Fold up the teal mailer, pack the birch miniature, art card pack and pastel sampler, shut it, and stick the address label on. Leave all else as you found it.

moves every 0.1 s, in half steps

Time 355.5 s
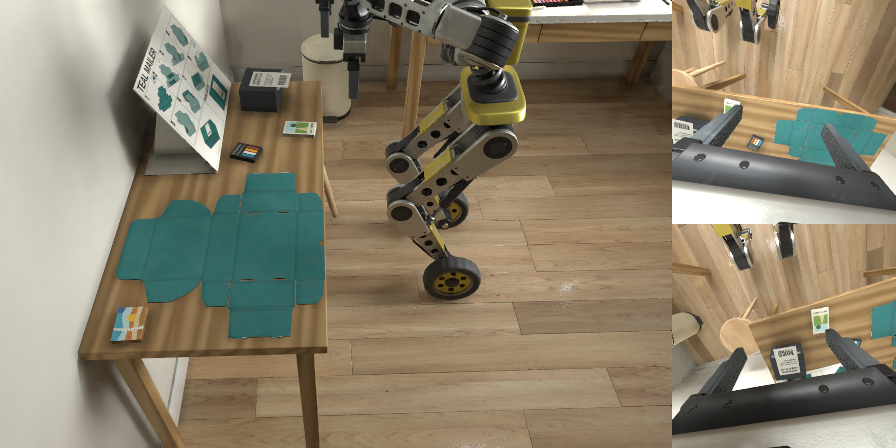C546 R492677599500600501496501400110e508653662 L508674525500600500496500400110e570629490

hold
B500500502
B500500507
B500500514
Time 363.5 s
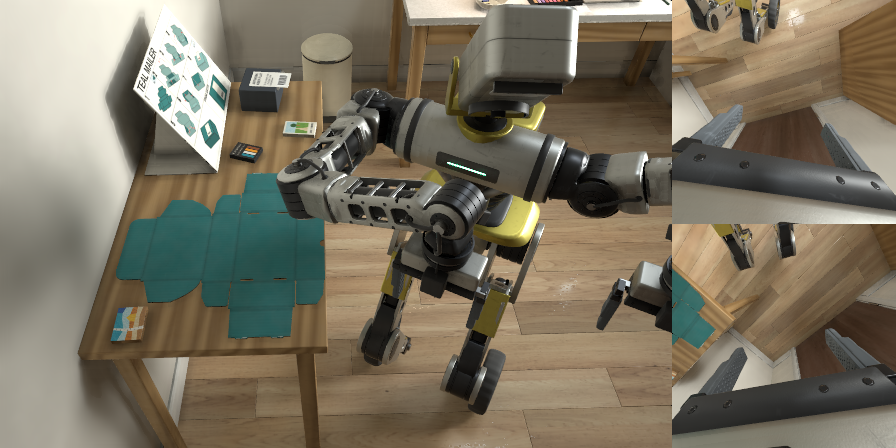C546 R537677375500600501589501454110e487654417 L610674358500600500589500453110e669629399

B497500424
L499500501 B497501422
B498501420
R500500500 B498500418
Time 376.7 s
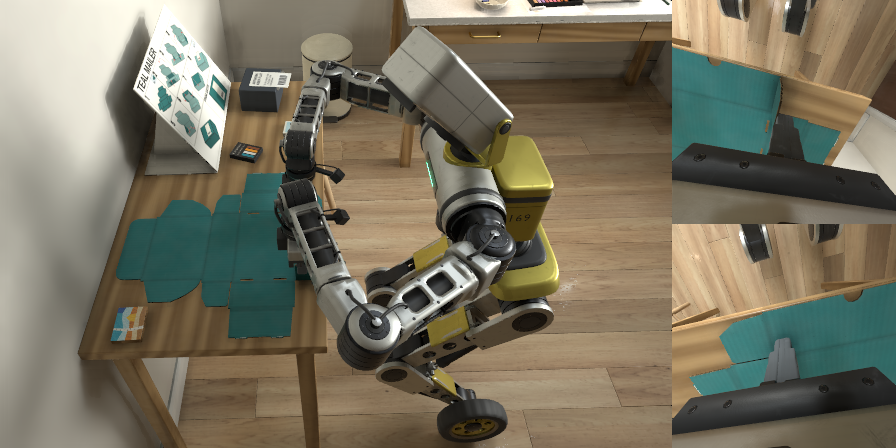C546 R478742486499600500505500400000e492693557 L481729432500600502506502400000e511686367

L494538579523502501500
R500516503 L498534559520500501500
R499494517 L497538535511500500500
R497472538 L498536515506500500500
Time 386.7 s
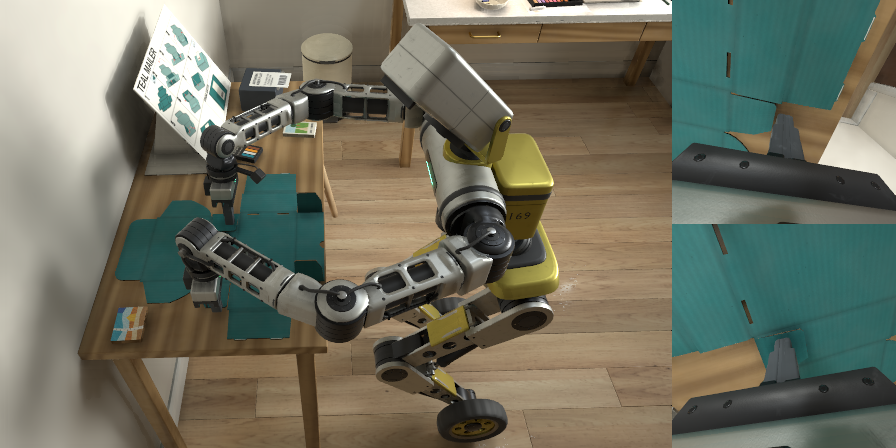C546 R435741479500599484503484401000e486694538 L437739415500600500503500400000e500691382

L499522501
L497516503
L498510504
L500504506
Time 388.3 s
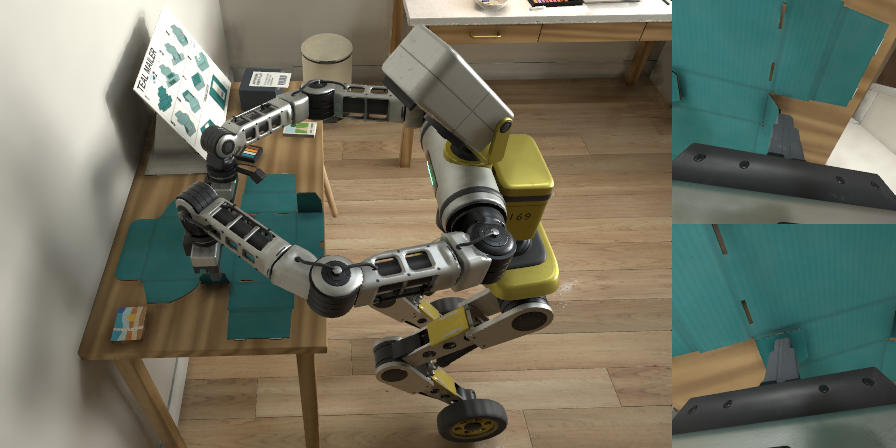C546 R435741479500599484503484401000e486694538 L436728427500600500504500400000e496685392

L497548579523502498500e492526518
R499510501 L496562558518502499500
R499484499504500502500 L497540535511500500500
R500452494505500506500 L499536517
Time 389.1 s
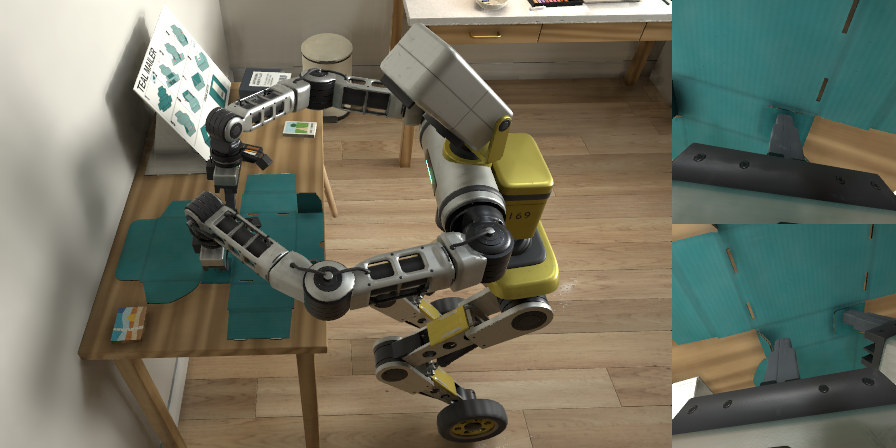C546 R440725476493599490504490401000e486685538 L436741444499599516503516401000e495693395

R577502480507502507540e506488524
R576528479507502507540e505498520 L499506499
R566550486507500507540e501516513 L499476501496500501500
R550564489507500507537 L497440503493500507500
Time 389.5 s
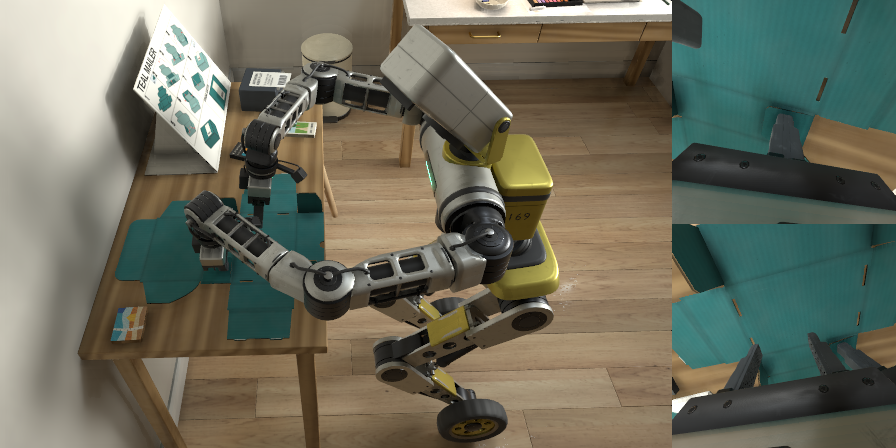C546 R454727472487599495503495400065e487685542 L436741444499599516503516401000e495693395

R533564494505500506500 L487414501491500511500
R516556496504500504500 L473416497490498509500
R504542499 L449444492491498508500
R501532499 L431474484493500507500
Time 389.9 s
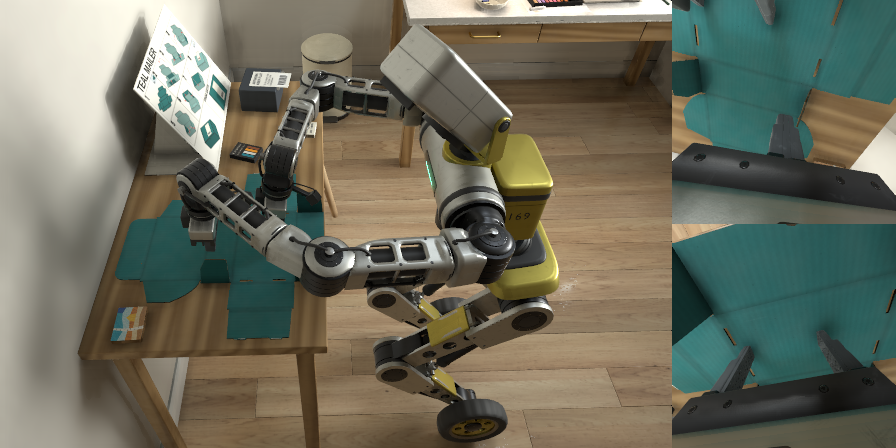C546 R460740471482598499503499400088e487691542 L431724444492599509503509400000e494683402

R500524500 L437512473491500508500
R500528500 L458552466491500511500
R500534500 L476574462491498511500e498528469
R500540500 L491570467491498508500
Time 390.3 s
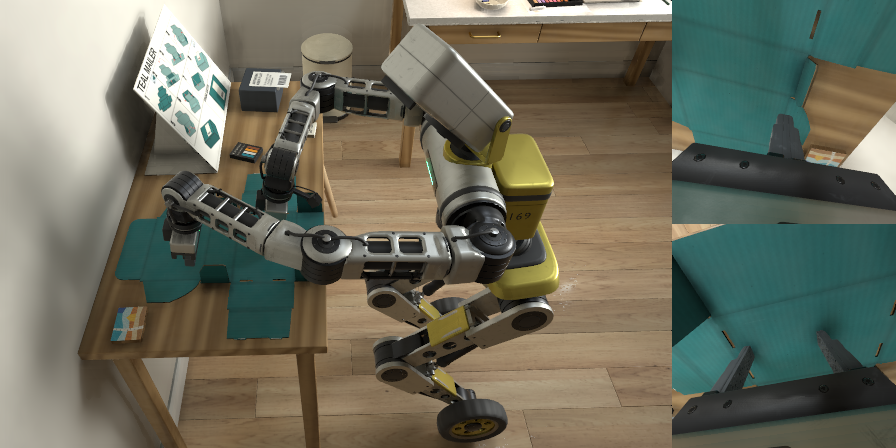C546 R460742471481598500503500400088e487691542 L420731437485599502503502400000e493686407

R500544500 L499548482
L499522493499500501500
hold
hold
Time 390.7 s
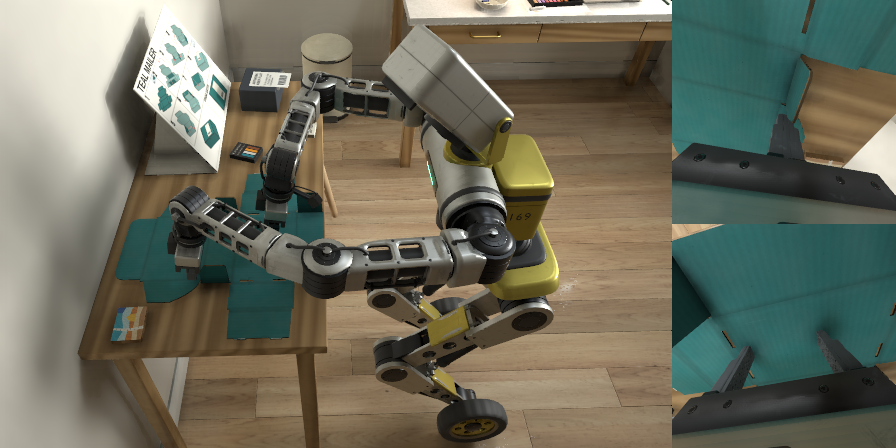C546 R460742471481598500503501400088e487691541 L420737434483598499503500400000e493688403

hold
hold
L497504500
L496506501
L494506500
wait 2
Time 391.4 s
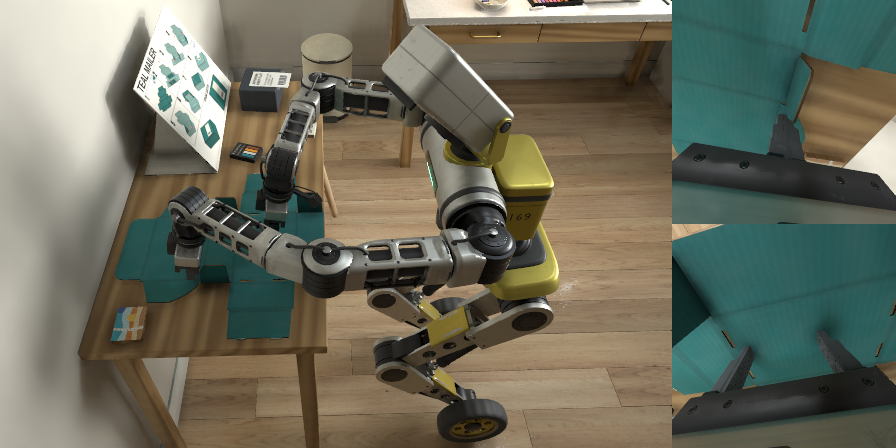C546 R460742471481598500503501400088e487691541 L420737434483598499503500400000e493689403

L499504501
L506504500
L511502498
L511502498
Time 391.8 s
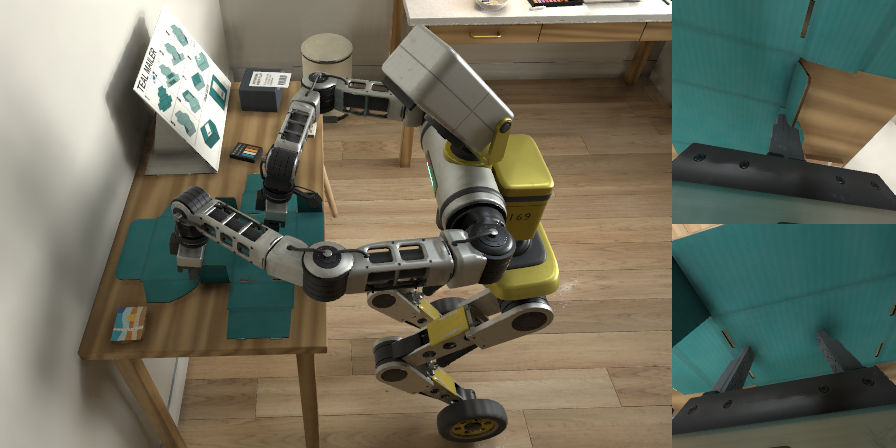C546 R460742471481598500503501400088e487691541 L421737434483598499503500400000e494689401

L508502500
L508502500500500500500
L511498500501500501500
L511494500501500501500
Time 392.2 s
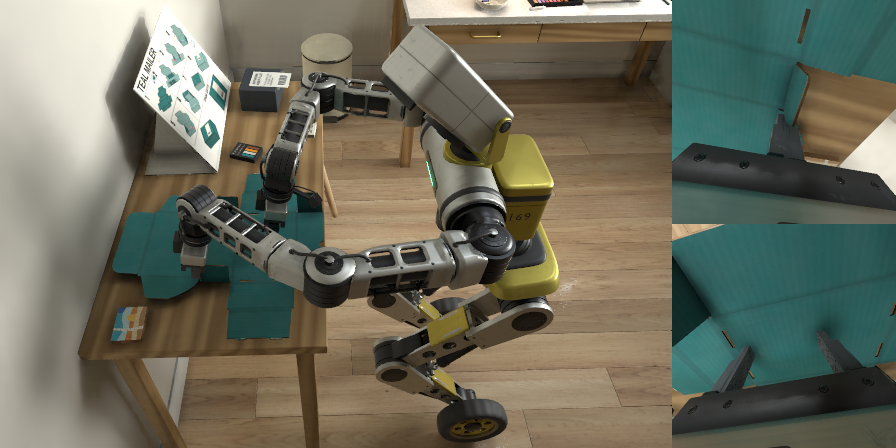C546 R460742471481598500503501400088e487691541 L423735434481598499504500400000e495688397

L513490502499500501500
L515486502500500503500
L520482501500500503500
L525480501500500506500
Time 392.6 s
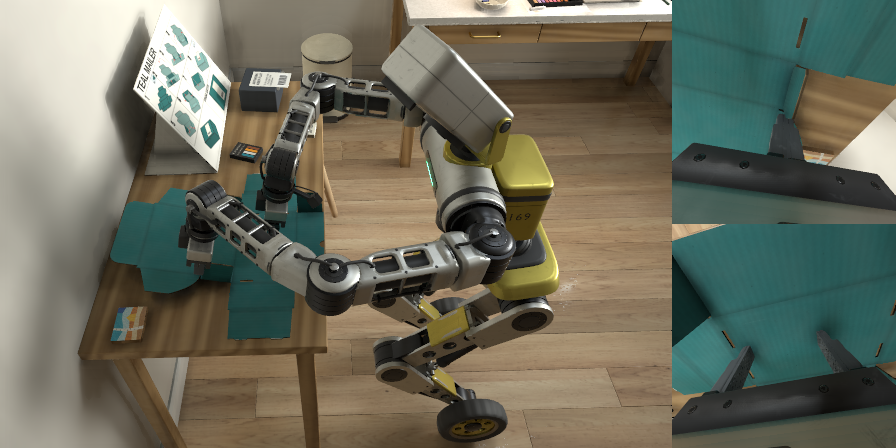C546 R460742471481598500504501400088e487691541 L425731434475597499504500400000e496686392

L534480504500502506500
L542482502500502506500
L550486501500500506500
L554494502498500507500
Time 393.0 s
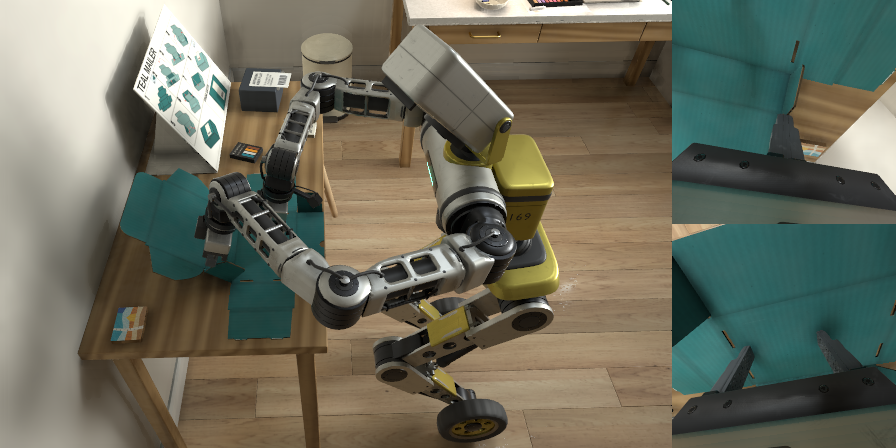C546 R460742471481598500504501400088e487691541 L434724434467594499503501400000e500684383

L555504504498500507500
L552512504500500506500e521498464
L547518500500500506500e518500470
L535522500500500503500e512504481
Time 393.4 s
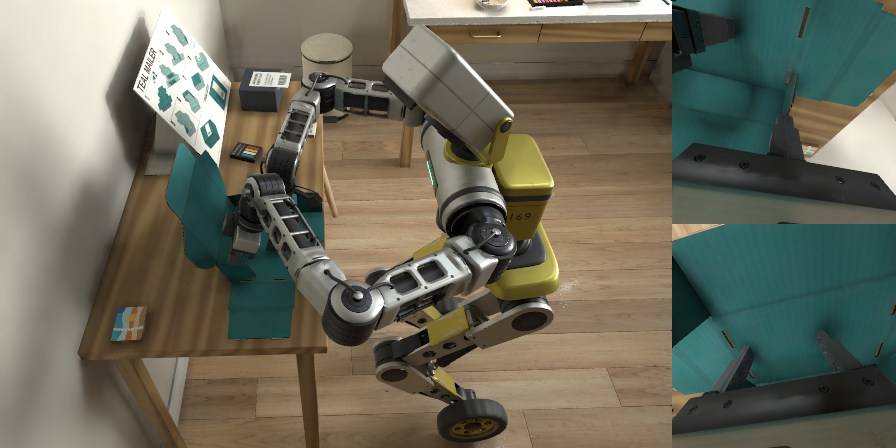C546 R460742471481598500504501400088e487691541 L445724435460592499504500400000e505683375

L523522501500500500500
L511522500
L503520500
L499518499
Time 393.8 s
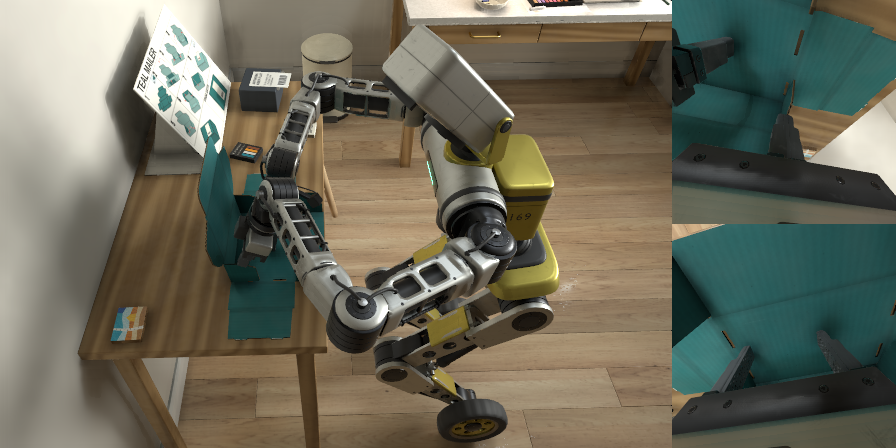C546 R460742471481598500504501400088e487692541 L449726435459591499503500400000e506684373

L497512500
L499486499499500493500
L507458499500500489500
L537460501501500486500
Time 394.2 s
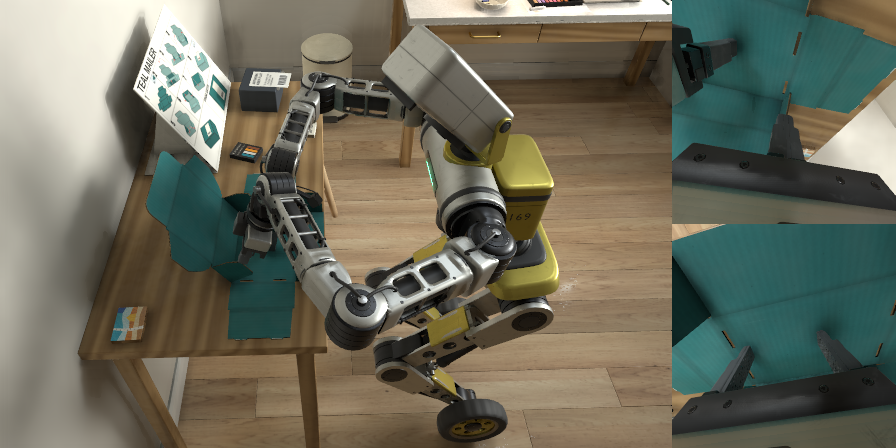C546 R460742471481598500504501400088e487691541 L450722435463593499504500400000e506682374

L571484503501500483500
L583498502499500484500e516488479
L586502502501500486500
L588504504501500483500
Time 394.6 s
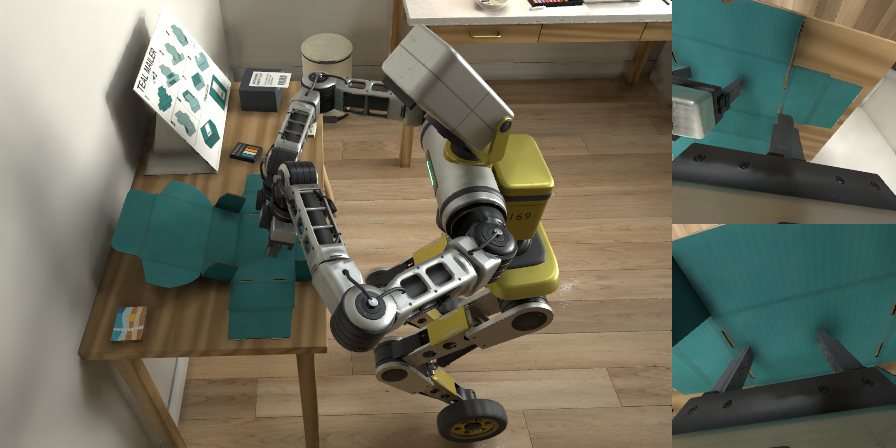C546 R460742471481598500504501400088e487691541 L465719436471596499503500400000e509679371

L588504504501500483500
L588502504501500483500
L588504504501500483500
L583512505499500484500e507494493
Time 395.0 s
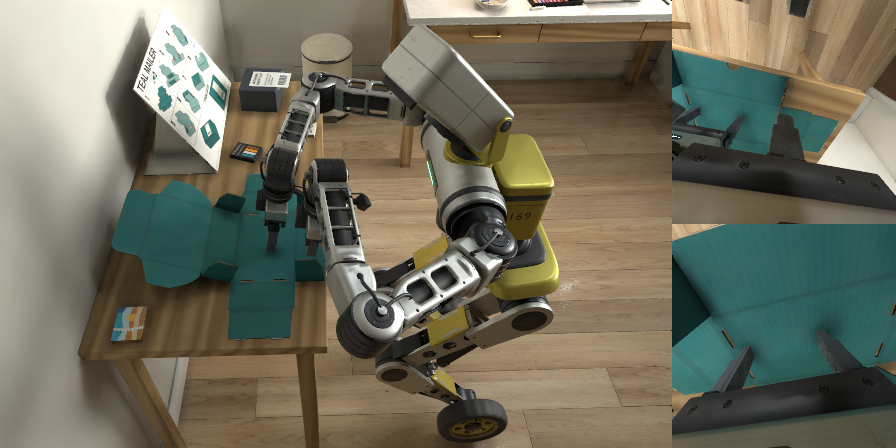C546 R460742471481598500504501400088e487691541 L488719437484599500503500400000e511679368

L572528504499500484500e504500496
L537554504501498483500
L498576504501498483500
L483576505502500485500
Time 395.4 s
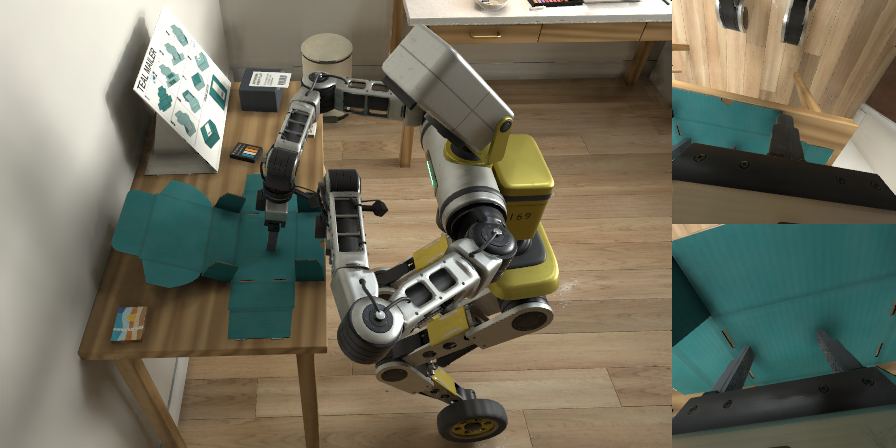C546 R460742471481598500504501400088e487691541 L497729438495600499504500400000e510683368

L484562504502502490500
L489536500500500494500
hold
hold
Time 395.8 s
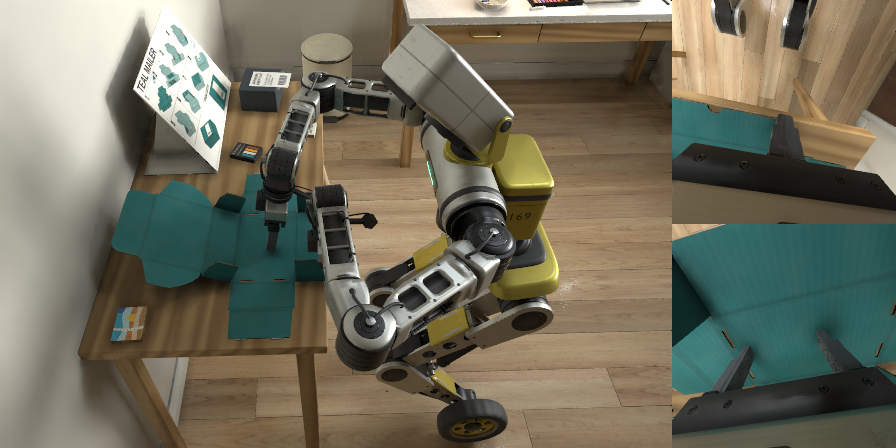C546 R460742471481598500504501400088e487691541 L495738438500600500504500400000e510688368

L496502501
hold
L492502500
L490500498500498500500
L487500498
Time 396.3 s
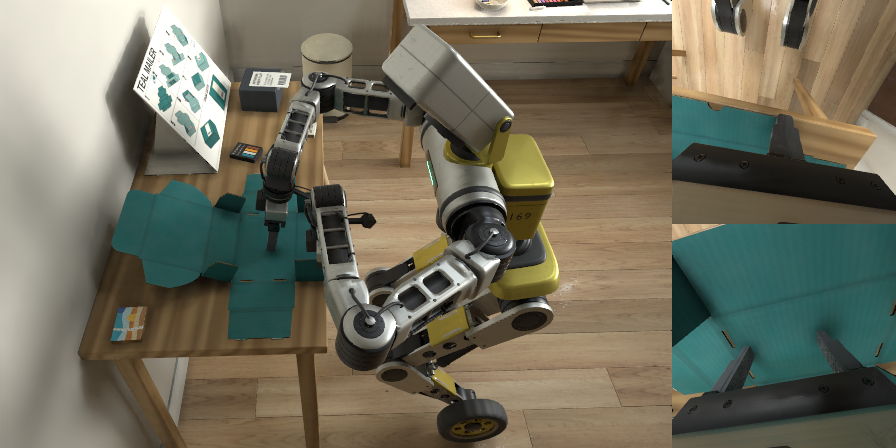C546 R460742471481598500504501400088e487691541 L494737438500600500504500400000e509688368

L486500499
L486498499
L485494498501500501500
L483488499
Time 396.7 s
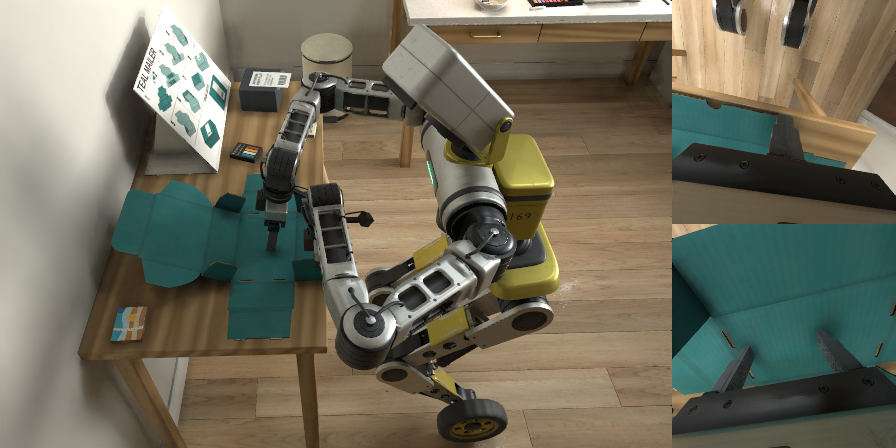C546 R460742471481598500503501400088e487691541 L493736438500600500504500400000e509688368

L480484499
L477480499
L475478499
L466478499
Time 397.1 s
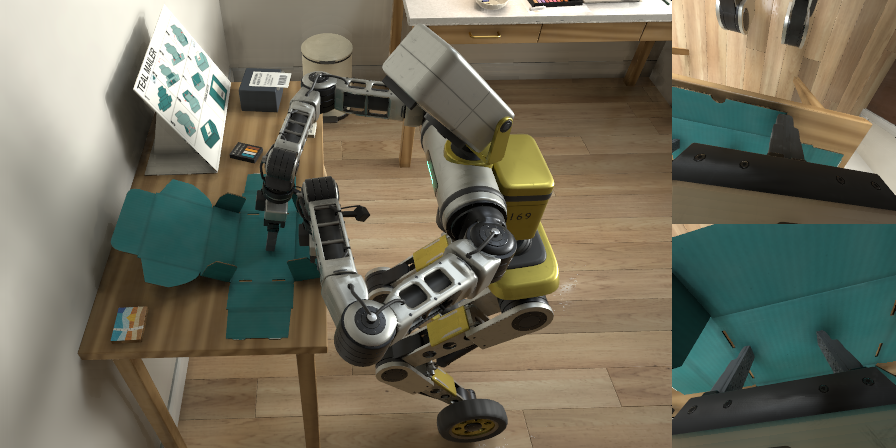C546 R460742471481598500503501400088e487691541 L491732438501600500504500400000e509686369

L460478498
L452478498
L445482496
L439492496
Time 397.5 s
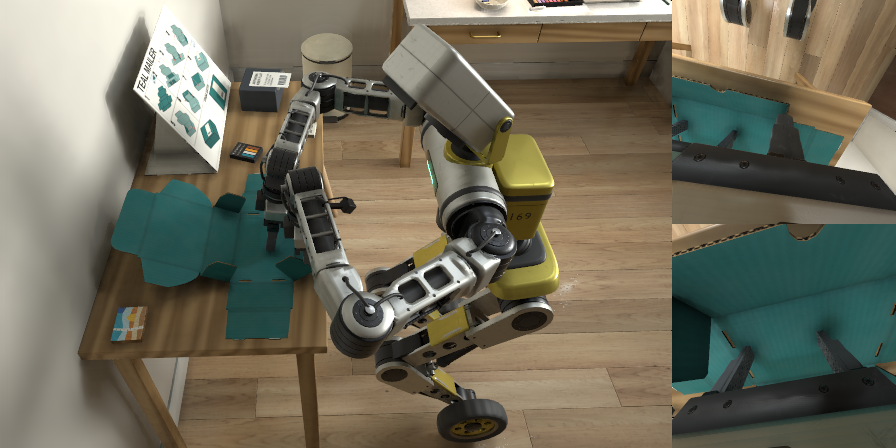C546 R459742471481598500502501400088e487691541 L483726437500600500504500400000e507683371

L438500497500500500500e489494515
L442508496
L448514496
L459516497
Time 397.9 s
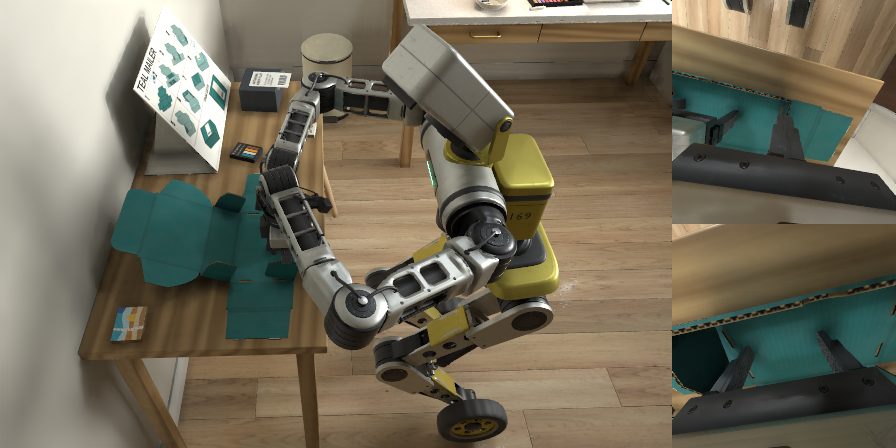C546 R459742471481598500502501400088e487691541 L471726437500600501504501400000e505683375

L469516499
L483516499
R500538500 L494516500
R500510500
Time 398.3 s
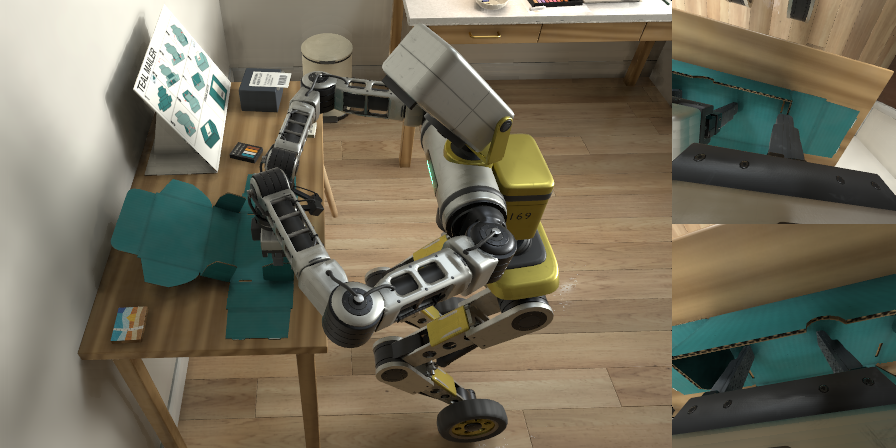C546 R459742471481598500502501400088e487691541 L468727436499600501504501400000e504684376

R497474503499498496460 L499516501
R494436503497498494460e501464499
R491410502499500493461
R487410504500500489500
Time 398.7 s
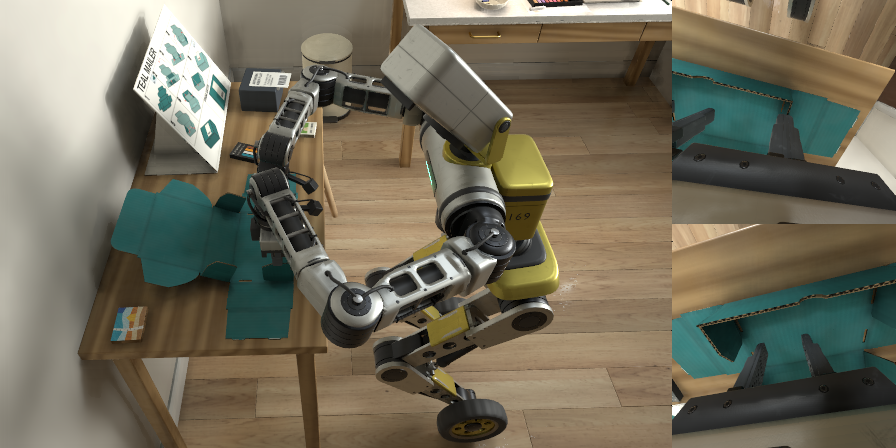C546 R459730471486599500503500400038e487685541 L467727437499600501504501400000e504684376

R477420510499498487500
R452452525499498487500
R430486540501500486500
R420506546502500487500
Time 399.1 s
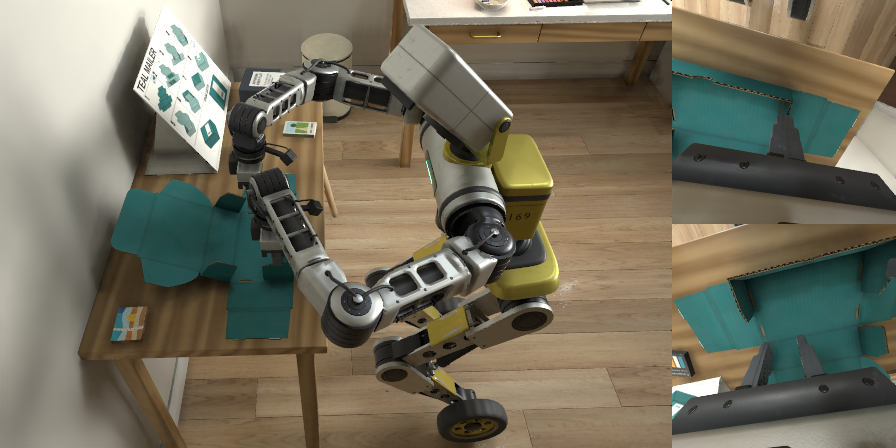C546 R449718477496600499504499400036e487681538 L467727437499600500504501400000e504684376

R419510545502498487500
R423510544500498489500
R430510540502500490500
R455508525
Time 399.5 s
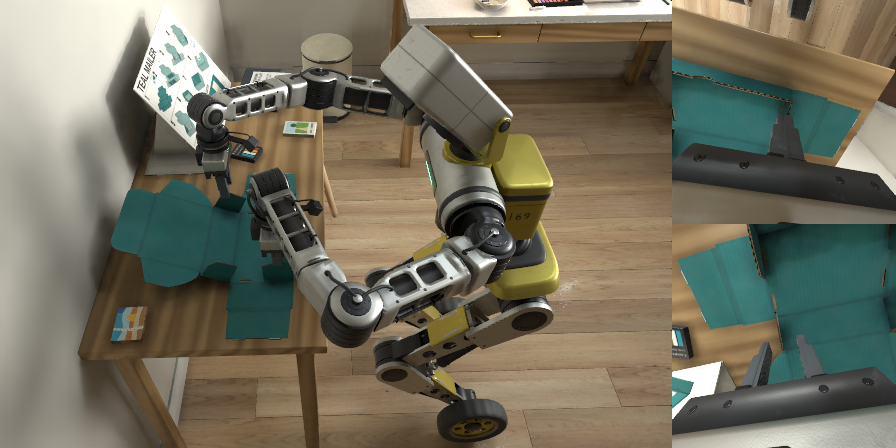C546 R433720486506600499504499400036e486681529 L467727437499600500504500400000e504684376

R483504508
hold
R497502500500500500500
hold
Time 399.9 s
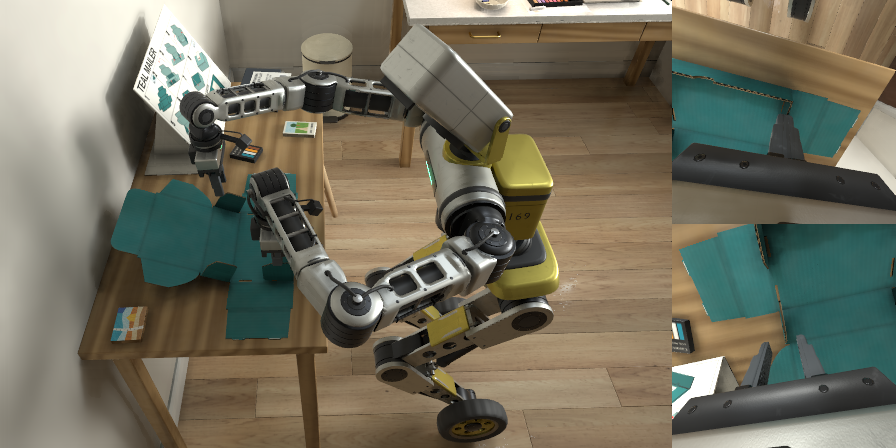C546 R431720487506600500504500400036e486681527 L467727437499600501504501400000e504684376

hold
R501528499500502500500
R503552500500504500500
R501558501e500524524
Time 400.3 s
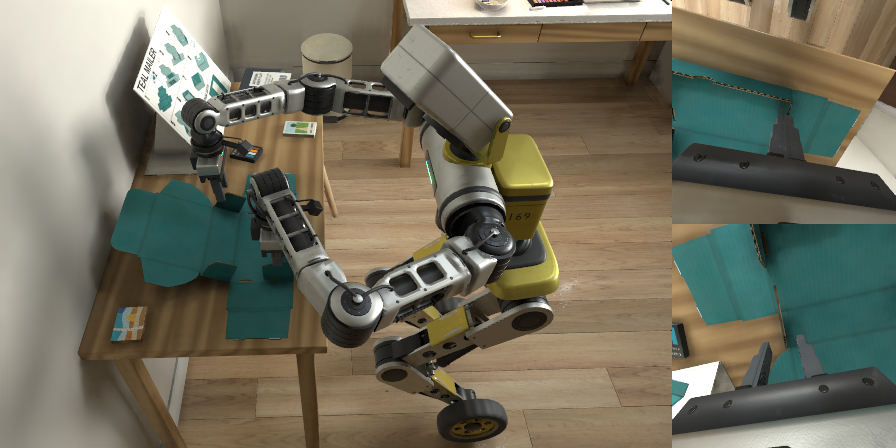C546 R432726487507600500503500400036e486684529 L467727437499600501504501400000e504684376

R501548501
R501530501
R500512500
hold
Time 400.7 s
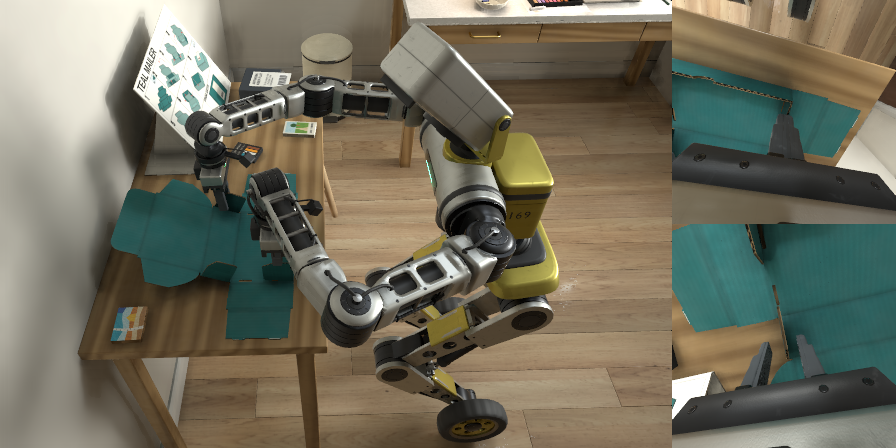C546 R432732488506600500502500400036e486687531 L467727437499600501504501400000e504683376

R499502499500500500464
hold
hold
hold
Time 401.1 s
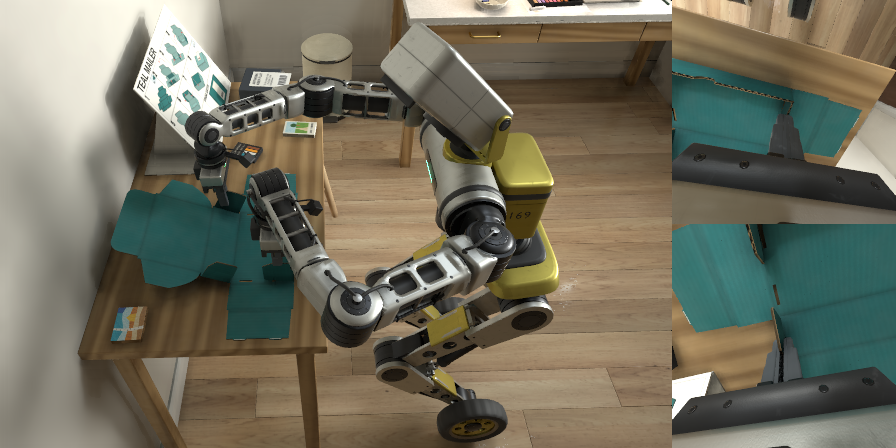C546 R432733488506600500502500400003e486687531 L467727437499600501504501400000e504683376

R500500500500500503500
R506498497499500517500 L501514499
R511494498499500531500
R516496499497500535500
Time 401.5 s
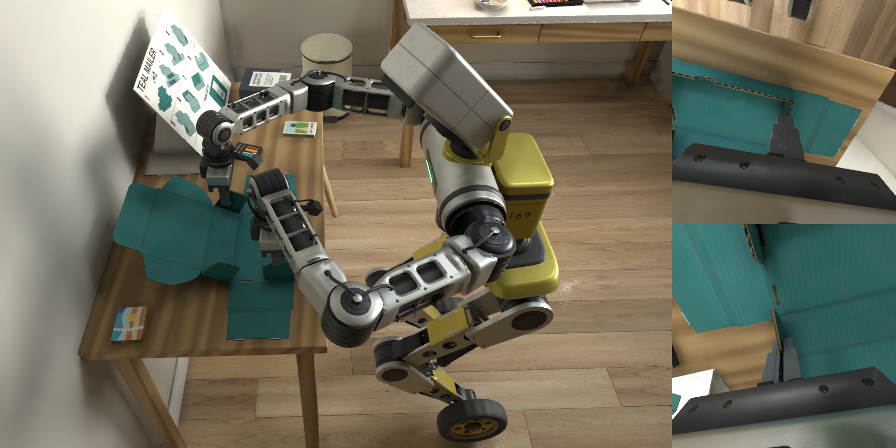C546 R433732488493600500502500400002e487687539 L467727437499600501504501400000e504683376

R516496499499500534500
R518500499499500534500
R518500499499498534500e515494546
R518504499499498534500
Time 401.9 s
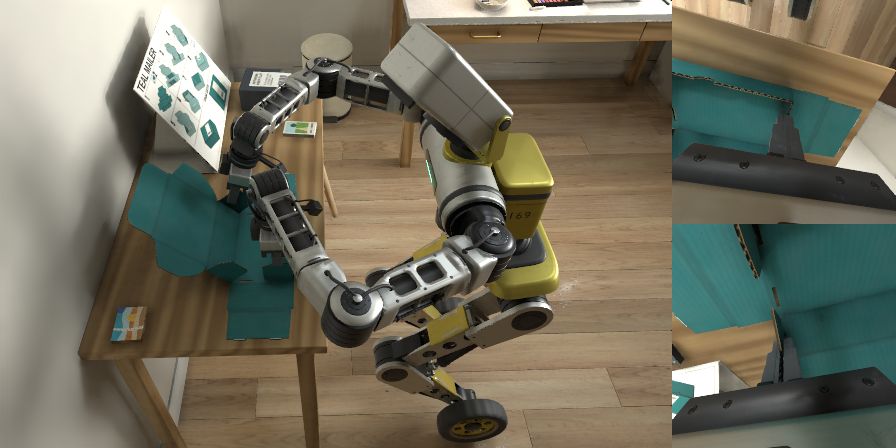C546 R436730488465594499502500400002e490686552 L467727437499600501504501400000e504684376

R518506499499498534500
R520508498499500531500
R518510499499500531500
R518514499500498533500
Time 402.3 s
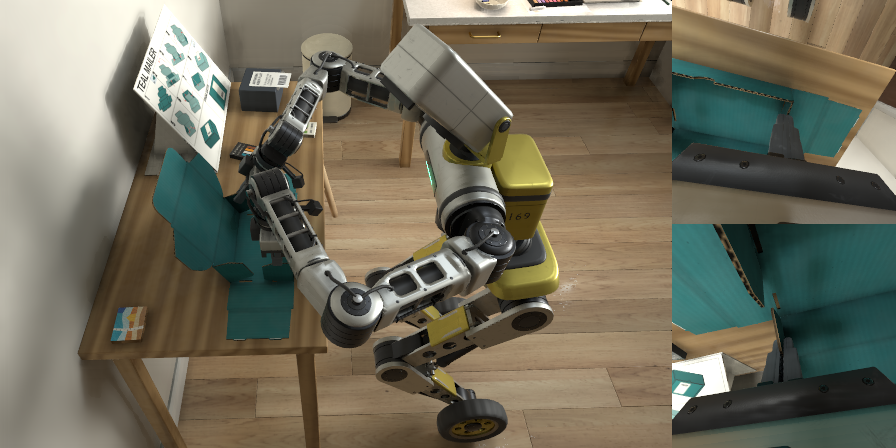C546 R439730488439579499502500400002e493687558 L467727437499600501504501400000e504684376

R518516499500498533500
R517520498502500531500
R517522498500500530500
R516524499500498530500e499522499
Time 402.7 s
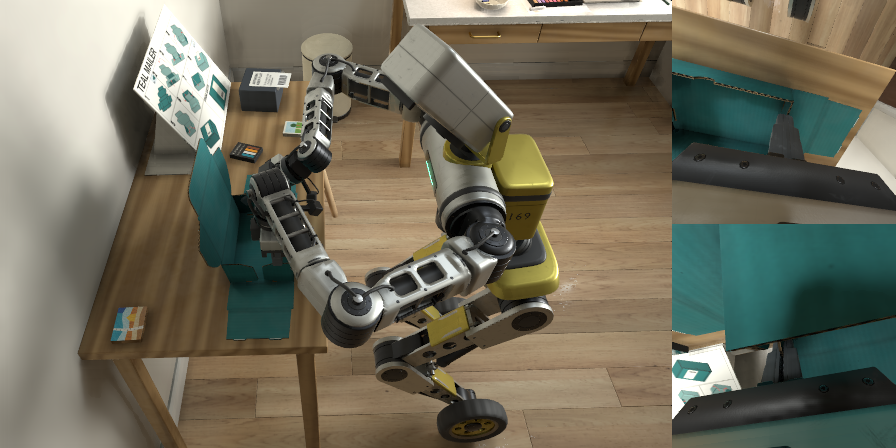C546 R443731488419559499502500400002e493691561 L467727437499600501504501400000e504684376

R513526499502498528500e499522499 L500510497e502504496
R509524498501498516500 L499484490e504490496
R501520499 L494462476
L486466450
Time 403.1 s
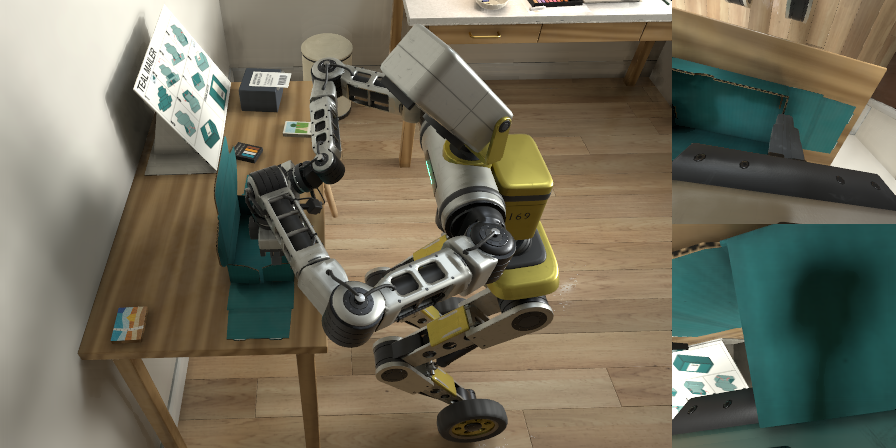C546 R445731488411546498502500400002e493694561 L467723434500600501504501400000e505682375

L480490423
L477506413
L477508413
L475510414
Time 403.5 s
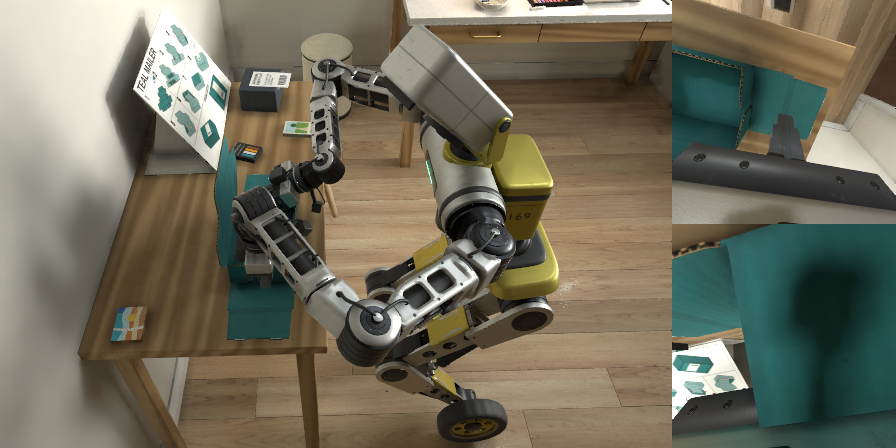C546 R445731488411546498503500400002e493694561 L463722416500600501504501400000e512683366

L477516416
L480538428e525512474
L487562444
L492570459
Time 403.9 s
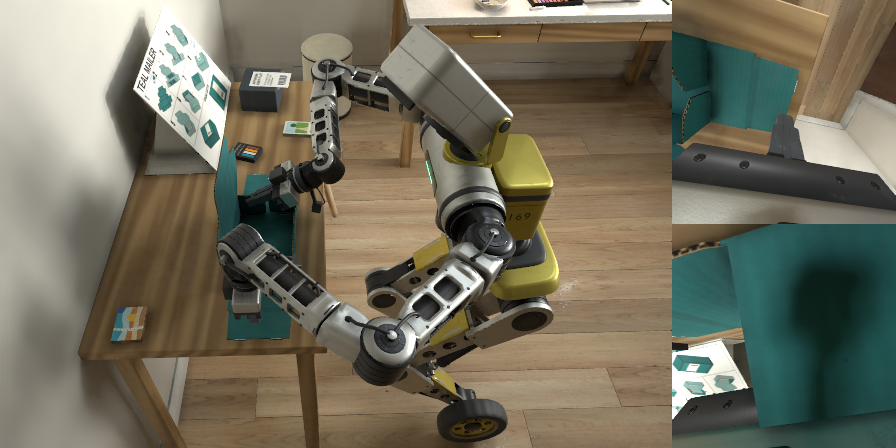C546 R445731488411546498503500400002e493694561 L459728402500600501504501400000e517687360

L494564467
L497538481
hold
hold
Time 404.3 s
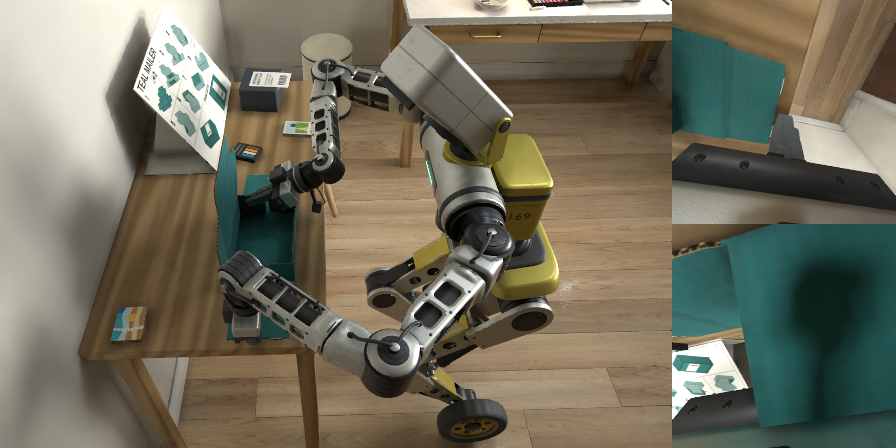C546 R445731488411546498503500400002e493694561 L458739396500600501504501400000e519691358

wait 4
L499500501
hold
hold
L500502500
hold
L501508499
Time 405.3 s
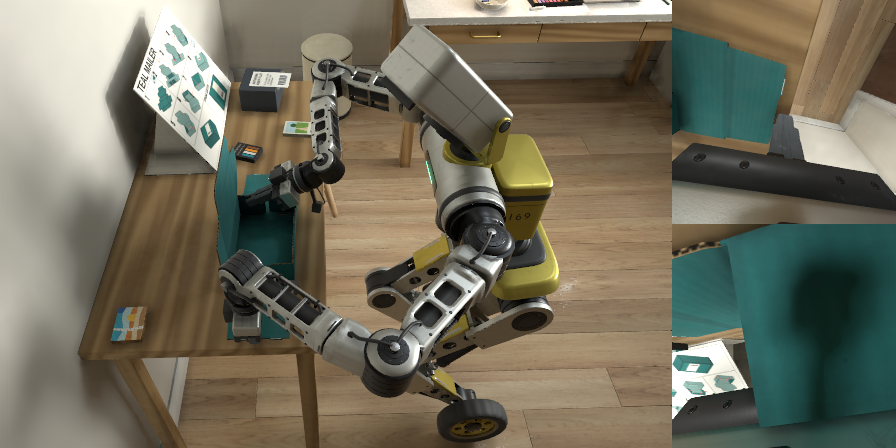C546 R445731488411546498503500400002e493694561 L458739396499600501504501400000e519691358

L506516497
L506522497
L501518501
L498512504
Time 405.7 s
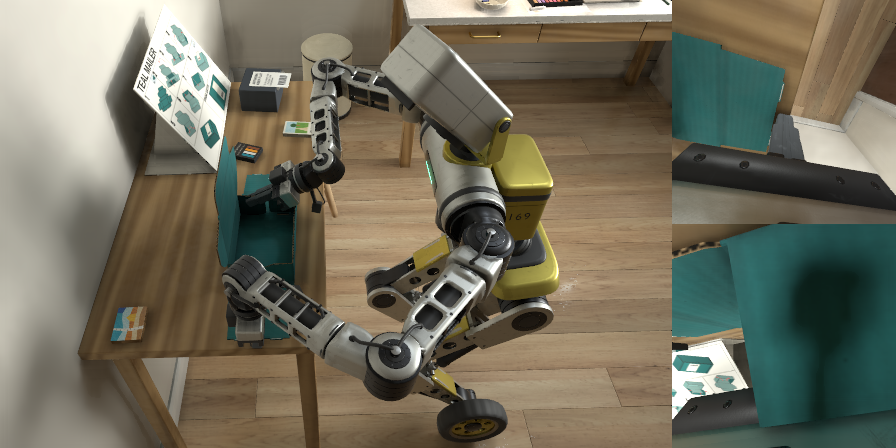C546 R445731488411546498503500400002e493694561 L459742396500600501504501400000e520692358

L498506507
L500502508
L500502508
L498496507506500500500
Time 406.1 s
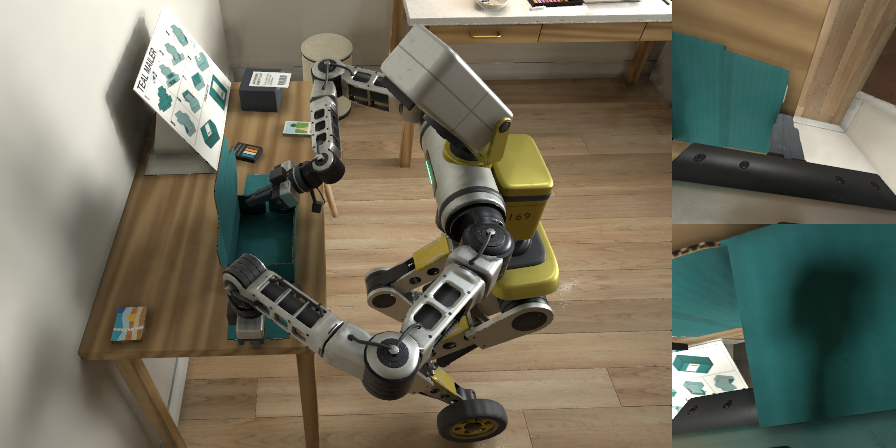C546 R445731488411546498503500400002e493694561 L459743397500600500505500400000e519692358

L500484508518502499500
L500472511530502500500
L499468517535500500500
L498466524537500501500
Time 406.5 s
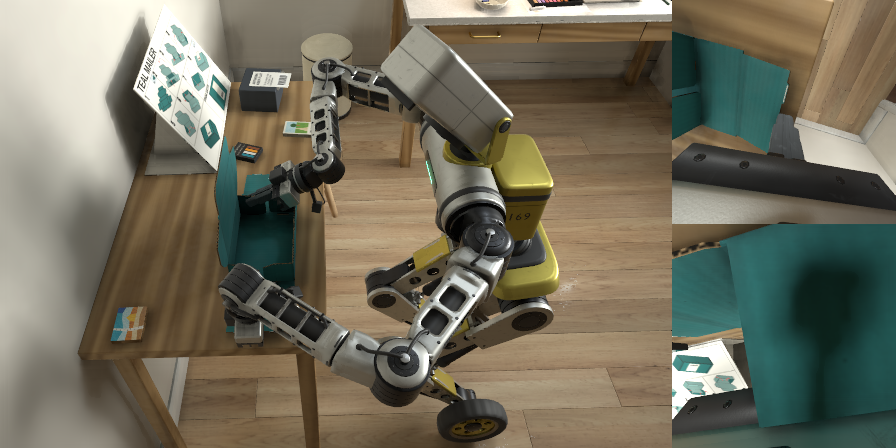C546 R445731488411546498503500400002e494694561 L459738399499598518505518402000e523693356

L497466530538502500500e516502488
L497472538540502502500e512504492
L498482548540502502500e510510493
L496494555531500501500
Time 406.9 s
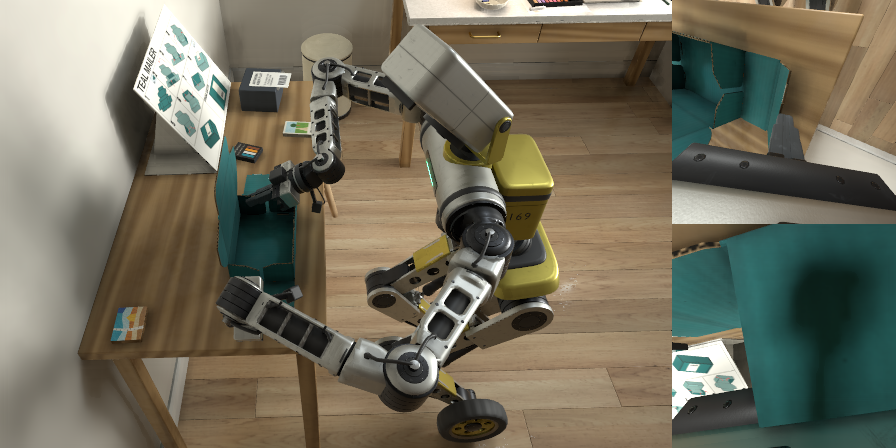C546 R445731488411546498503500400002e494694561 L459730406497588547504547412000e525693354

L496504561
L498508557504502499520
L497502544
L496484534500500500526
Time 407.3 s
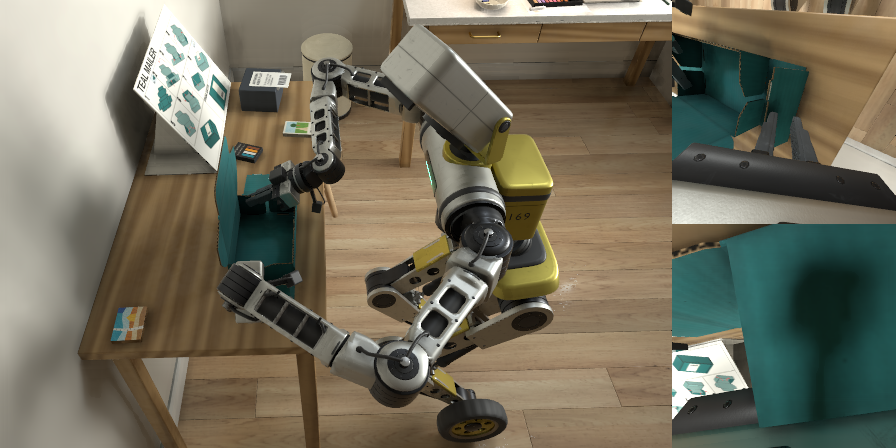C546 R445731488411546498503500400002e494694561 L459729416498586551503551414033e522694356

L497478532
L497486535500500500516
L497494538500500500500
L498500540
